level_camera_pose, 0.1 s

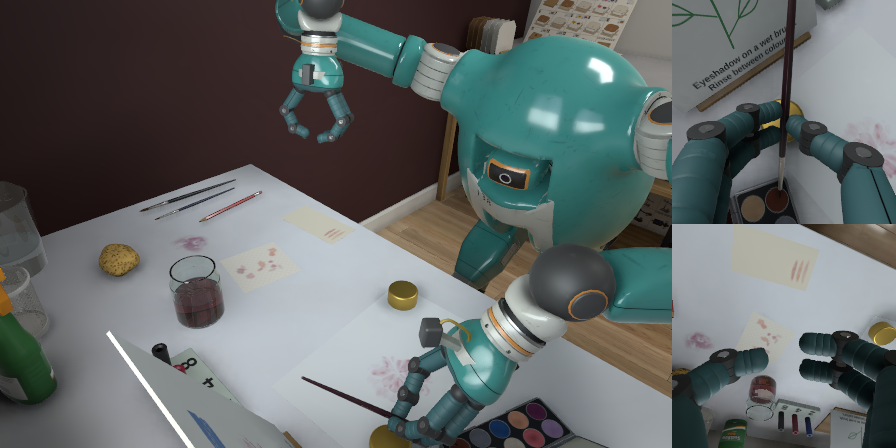R -35 326 784, -6 99 -12, 92 0 -39, 22, tips 0 -20 130, 12 19 130, -12 19 131. L 84 465 321, -59 81 -5, -7 1 100, 2, tips 0 10 145, 12 -9 146, -12 -9 146. Base. Camera 536, 1 54 84, 100 -1 0
R491581446494599488592500461022t500500500i500500500m500500500 L521616330441581495493501600002t500500500i500500500m500500500 B500500500

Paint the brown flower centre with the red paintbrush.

L521616328441581495493501600000t500486494i500512494m500511495
